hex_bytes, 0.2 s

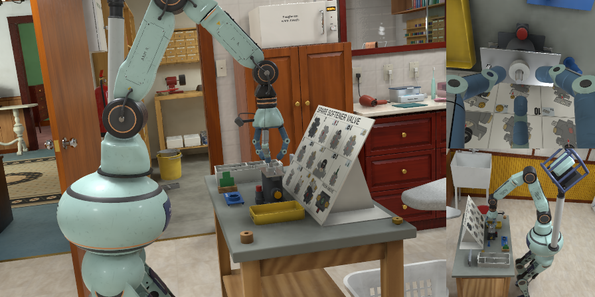R 117 304 1364, -1 100 -2, 31 2 95, 40, tips 0 -28 147, 24 14 146, -24 14 147. Base. Camera 449, -2 19 98, 100 9 0

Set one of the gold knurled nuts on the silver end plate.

8808947558007FE7D2B73800800800800800800800800800800800800
